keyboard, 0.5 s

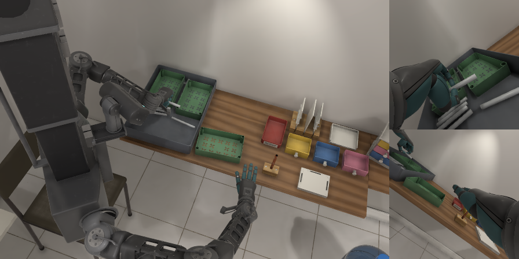R 295 1395 776, 12 88 45, 20 -47 86, 30, tips 56 104 74, 27 144 97, 4 153 102, -18 145 97. L -40 1395 1252, 11 95 31, -37 33 -87, 1, tips 18 -34 106, 19 -56 108, 6 -45 63, -10 -43 55. Base. Camera 1500, 5 79 61, 100 -6 0

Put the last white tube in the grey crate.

R> x1 L> a59 f52 s2 i2 q9 l1 x1 index 0 1 -1
